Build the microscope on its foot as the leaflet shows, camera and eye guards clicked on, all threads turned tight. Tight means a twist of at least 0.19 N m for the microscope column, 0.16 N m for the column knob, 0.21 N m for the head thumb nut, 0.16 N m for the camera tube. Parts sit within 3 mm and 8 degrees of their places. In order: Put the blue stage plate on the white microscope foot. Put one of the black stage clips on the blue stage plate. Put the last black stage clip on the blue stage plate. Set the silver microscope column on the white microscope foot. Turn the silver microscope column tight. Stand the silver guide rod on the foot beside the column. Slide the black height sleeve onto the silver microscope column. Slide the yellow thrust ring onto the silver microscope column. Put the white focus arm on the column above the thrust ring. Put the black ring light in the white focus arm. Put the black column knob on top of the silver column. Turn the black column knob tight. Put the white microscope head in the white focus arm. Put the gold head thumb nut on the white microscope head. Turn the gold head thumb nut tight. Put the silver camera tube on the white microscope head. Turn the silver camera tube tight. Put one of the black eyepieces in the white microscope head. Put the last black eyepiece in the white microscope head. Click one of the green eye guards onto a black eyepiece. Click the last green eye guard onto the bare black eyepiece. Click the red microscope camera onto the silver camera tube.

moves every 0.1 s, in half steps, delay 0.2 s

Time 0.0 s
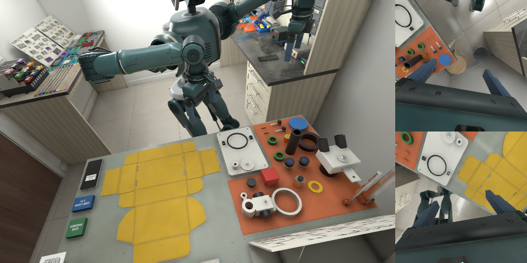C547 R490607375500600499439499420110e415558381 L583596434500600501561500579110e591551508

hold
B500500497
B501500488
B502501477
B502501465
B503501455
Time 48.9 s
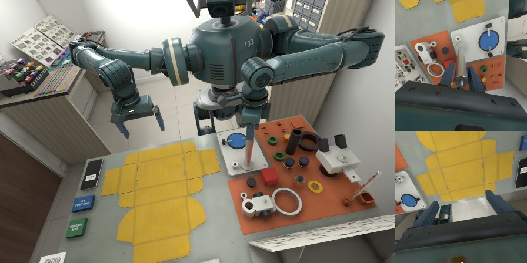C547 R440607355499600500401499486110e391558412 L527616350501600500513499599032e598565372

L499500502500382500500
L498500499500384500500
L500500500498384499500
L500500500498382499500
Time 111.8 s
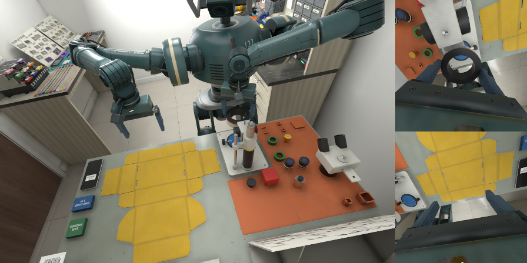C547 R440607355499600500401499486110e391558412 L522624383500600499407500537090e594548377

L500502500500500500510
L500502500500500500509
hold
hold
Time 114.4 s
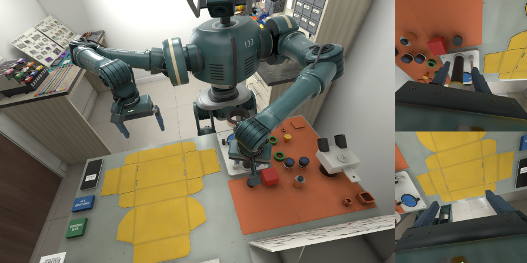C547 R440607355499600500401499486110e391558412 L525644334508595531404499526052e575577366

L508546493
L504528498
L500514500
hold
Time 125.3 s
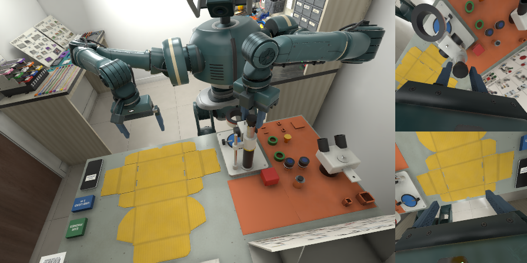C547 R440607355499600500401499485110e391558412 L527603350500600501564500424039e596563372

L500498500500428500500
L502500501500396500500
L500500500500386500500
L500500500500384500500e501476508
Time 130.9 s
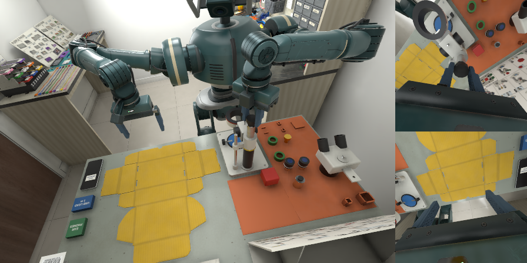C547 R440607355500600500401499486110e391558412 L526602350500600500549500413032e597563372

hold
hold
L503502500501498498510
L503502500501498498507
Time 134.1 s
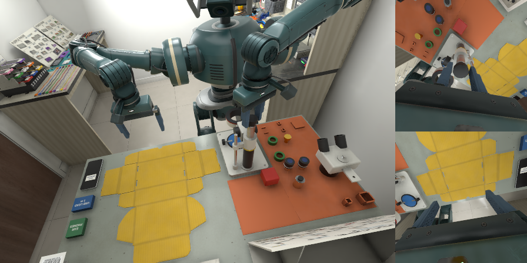C547 R440607355499600500401499486110e391558412 L527603350500600501436500423039e587529391

L500500500501408498484
L500500500500456500500
L500500500500490500500
hold
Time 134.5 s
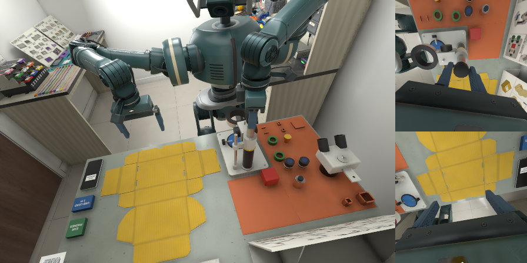C547 R440607355499600500401499486110e391558412 L527602350501600500494500400033e582524395

L500500500500528500500
L500500500500574500500
L500500500500606500500
L501500498500616500500
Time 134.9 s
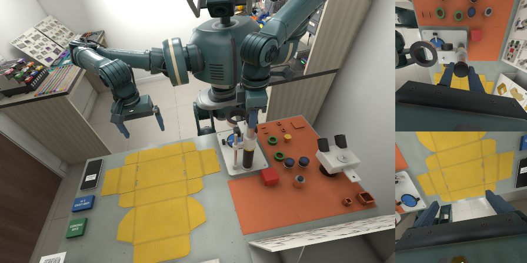C547 R440607355499600500401499486110e391558412 L527603350501600501470501405032e584526393

L501500498500616500500
L501500498500616500500e523530478
L501500498500616500500
L501500498500618500500
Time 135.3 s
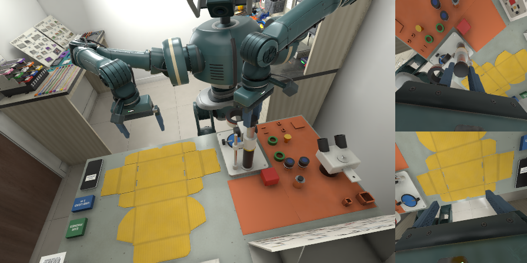C547 R440607355499600500401499486110e391558412 L527603350501600501407501463032e590533387

L500500497500616500500
L500500497499616502500e514528483
L500500497499618502500
L500500497500618500500
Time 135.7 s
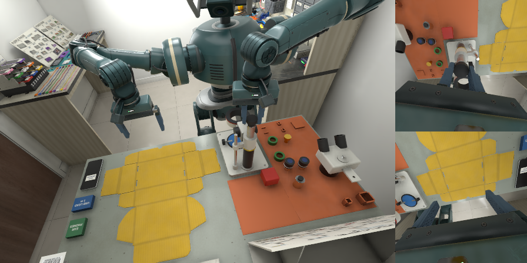C547 R440607355499600500401499486110e391558412 L527603350500600501412500548032e594540383

L500500497500616500500
L500500497500616500500
L498500499500616500500e506526487
L500502500500616500500
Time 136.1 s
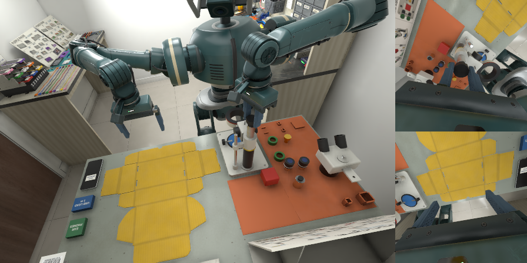C547 R440607355499600500401499486110e391558412 L527603350501600501482500598032e596547379

L500502500500618500500
L500502500500618500500e503524490
L500502500500618500500
L500502500500618500500
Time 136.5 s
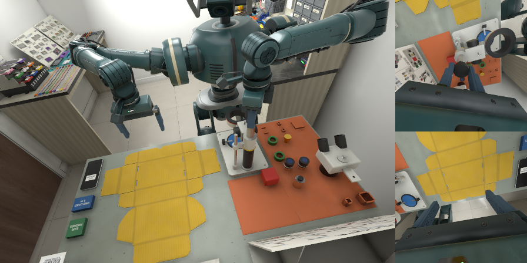C547 R440607355499600500401499486110e391558412 L527603350500600500565500576032e597553376

L500502500500618500500
L502502501500616500500e499520492
L502502501500618500500
L502502501500618500500
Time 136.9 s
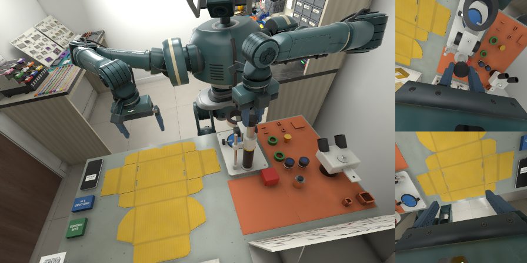C547 R440607355500600500401499486110e391558412 L526603350500600500600500498032e597558374

L503502500500618500500
L503502500500618500500
L504502501500590500500e498510496
L504502501500542500500
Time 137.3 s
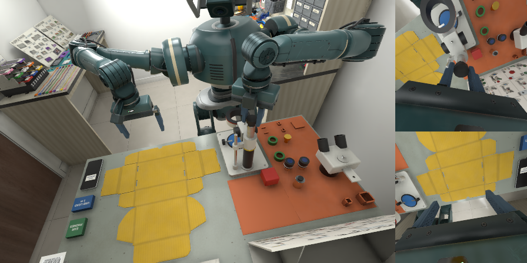C547 R439607355500600500401499486110e391558412 L526603350500600500561500421032e597563372

hold
hold
L506502499501500498510
L506502499501500498507
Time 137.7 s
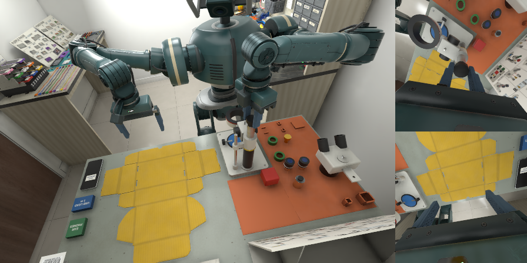C547 R439607355500600500401499486110e391558412 L526603350500600500545500411032e597564372

hold
hold
L497500500500492500500
L497500500500454500500
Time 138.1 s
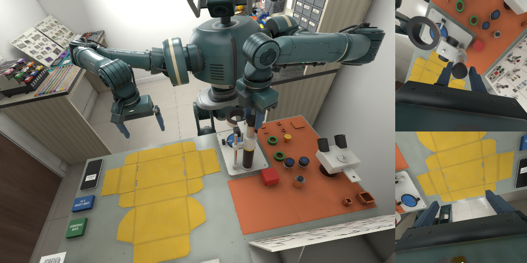C547 R440607355499600500401499485110e391558412 L527603350500600501545501411039e597564372

L500500500500414500500
L500498500500396500500
L500498500500392500500
L500500500500392500500e502476510
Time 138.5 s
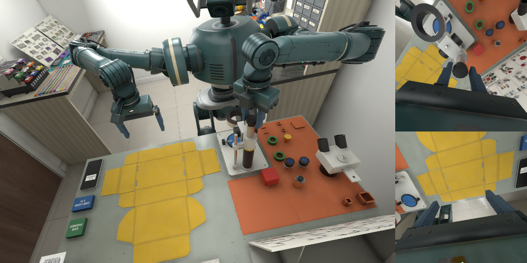C547 R440607355499600500401499486110e391558412 L527603350500600501578500438039e597562373

L500500500500394500500
L500500500500394500500
L500500500500392500500
L500500500500392500500
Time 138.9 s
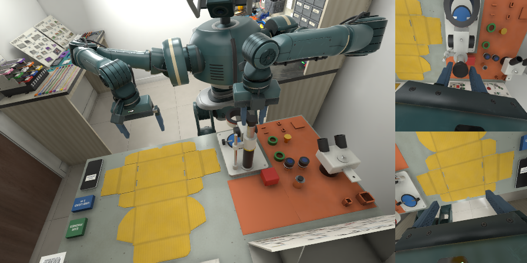C547 R440607355499600500401499486110e391558412 L527603350500600501597500524039e597557374

L499498502500392500500e498472512
L500500500500392500500
L500500500500392500500
L500500500500394500500
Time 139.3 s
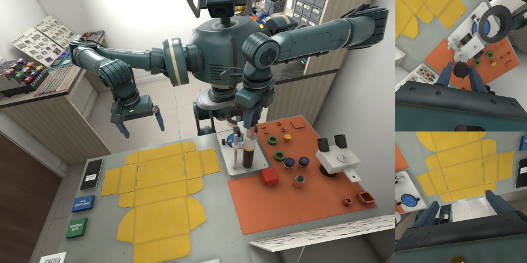C547 R440607355499600500401499486110e391558412 L527603350500600501557499582039e597552377

L499500502500394500500e494470513
L499500502500392500500
L500498500500392500500
L500500500500394500500
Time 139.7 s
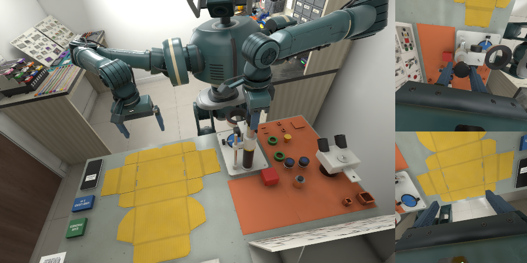C547 R440607355499600500401499486110e391558412 L527603350500600501470499595039e596546379

L498500499500400500484
L498500499500438500500
L500500500500478500500
hold
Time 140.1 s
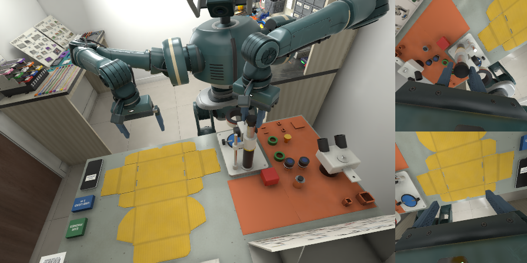C547 R440607355499600500401499486110e391558412 L527603350500600501418500558033e595542382

L501500498500508500500
L501500498500550500500e503508497
L501500498500594500500
L501500498500614500500
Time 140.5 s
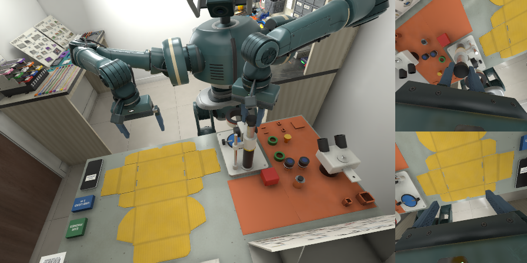C547 R440607355499600500401499486110e391558412 L527603350500600501426500567033e595542381

L501500498500616500500
L501500498500616500500
L501500498500616500500e504522488
L501500498500616500500
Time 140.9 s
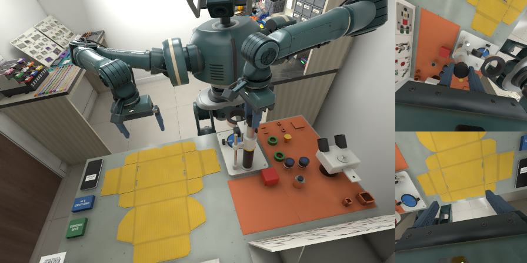C547 R440607355499600500401499486110e391558412 L527603350500600501492499600033e596549378

L501500498500616500500
L501500498500618500500
L501500498500618500500
L501500498500618500500e502518494
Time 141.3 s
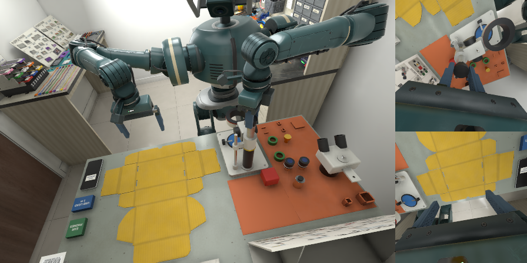C547 R440607355499600500401499486110e391558412 L526603350500600501572499570033e597555375

L503500500500610500500
L503500500500568500500
L502500501500526500500
hold
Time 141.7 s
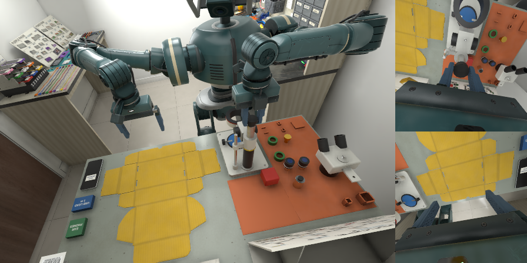C547 R440607355500600500401500486110e391558412 L526603350500600501600500495032e597559374

hold
L502500504500504500510
L502500504500504500508
hold
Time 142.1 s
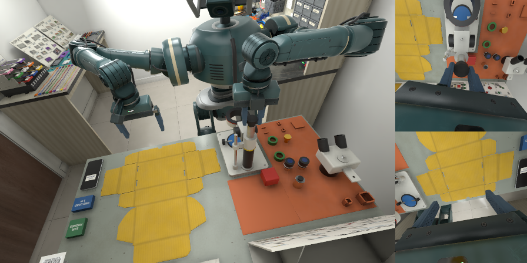C547 R440607355500600500401499486110e391558412 L526603350500600500600500493035e597559374

hold
hold
hold
L500478500
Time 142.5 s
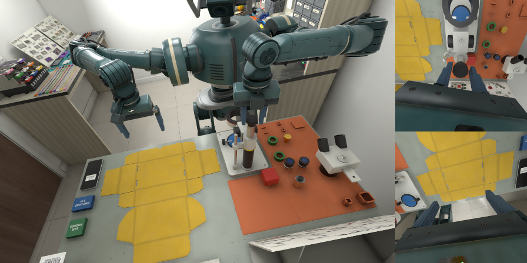C547 R440607355499600500401499486110e391558412 L527603350500600500600500491040e597559374

L501456498500496500500
L515458497500480500500
L534474496500462500500
L556488491500438500500
